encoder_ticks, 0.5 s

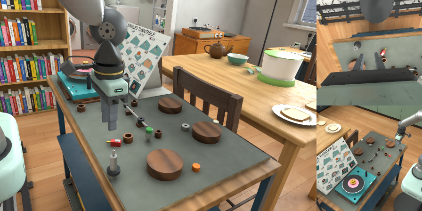R joints 7 1 -17 134 1 45 -25, 339 -132 947, 0 1 -100, 0 100 1, 32. Torso joints 468. Base. Camera 155 -609 1249, 51 74 -44, 85 -53 8
2130,2062,1853,3569,2062,2564,1762,32,468,0,0,2048

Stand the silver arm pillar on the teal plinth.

2188,2108,1808,3551,2080,2538,1648,32,468,0,0,2048
